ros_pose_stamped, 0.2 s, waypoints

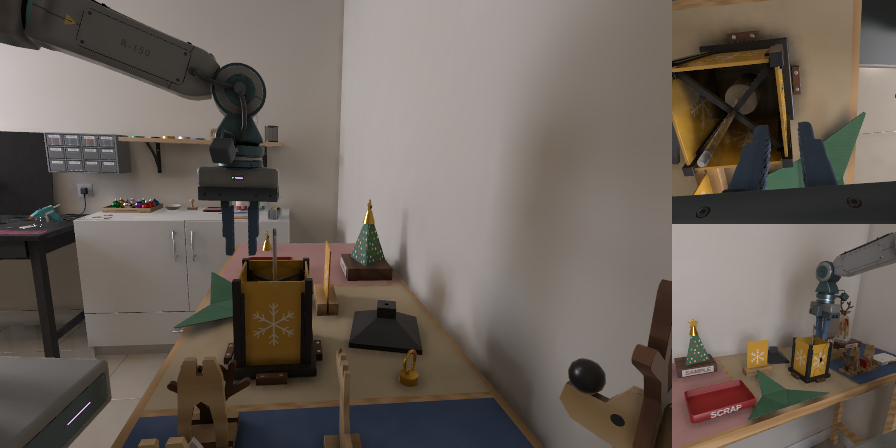R 436 155 182, -1 -1 -100, -99 -11 1, 22. Camera 579 -365 327, 0 98 -20, 100 0 3
pose: {position: {x: 0.4365, y: 0.1548, z: 0.1821}, orientation: {x: 0.746, y: -0.666, z: 0.000, w: 0.004}}
gripper: {position: 0.0222}

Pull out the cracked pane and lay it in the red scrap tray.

pose: {position: {x: 0.4375, y: 0.1549, z: 0.1483}, orientation: {x: 0.747, y: -0.665, z: 0.000, w: 0.003}}
